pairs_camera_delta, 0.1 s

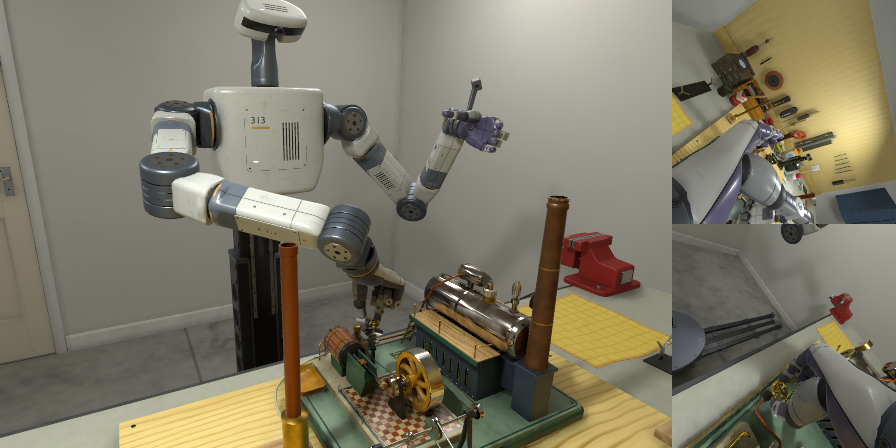R 67 180 800, 1 97 26, 62 -21 76, 14, tips 16 27 124, 16 66 125, 6 45 62, -10 43 56, -22 42 51. L 287 -216 902, -60 10 -79, -76 -39 52, 96, tips 15 12 123, 21 -106 124, 4 -106 125, -13 -107 122, -28 -104 102. Camera 462, 0 -97 -26

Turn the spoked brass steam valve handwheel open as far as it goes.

R: position x=-1 y=-1 z=+0 rotation rx=+0.0 ry=-0.2 rz=+0.0 grip=+3 thumb thumb_x=+2 thumb_y=-3 thumb_z=+0 index index_x=-1 index_y=+3 index_z=+0 middle middle_x=+0 middle_y=+0 middle_z=+0 ring ring_x=+0 ring_y=+0 ring_z=+0 little little_x=+0 little_y=+0 little_z=+0 | L: position x=+0 y=+0 z=+0
